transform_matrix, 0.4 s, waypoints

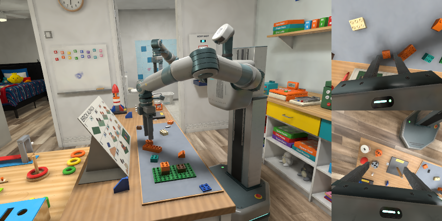R 363 -471 1050, 0 0 -100, 0 100 0, 128. L 627 125 820, 0 0 -100, -10 100 0, 49. Base. Camera 859 1078 1224, -32 -91 -27, -94 34 -5
right matrix: -1.000 0.001 -0.002 0.363 0.001 1.000 0.001 -0.471 0.002 0.001 -1.000 1.050; gripper: 0.128
left matrix: -0.995 -0.099 0.001 0.627 -0.099 0.995 0.003 0.125 -0.002 0.003 -1.000 0.820; gripper: 0.049
base: 0.000 0.000 0.000

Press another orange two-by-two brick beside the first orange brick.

right matrix: -1.000 0.001 -0.002 0.363 0.001 1.000 0.002 -0.471 0.002 0.002 -1.000 1.050
left matrix: -0.994 -0.109 0.006 0.626 -0.109 0.994 -0.001 0.123 -0.006 -0.001 -1.000 0.817
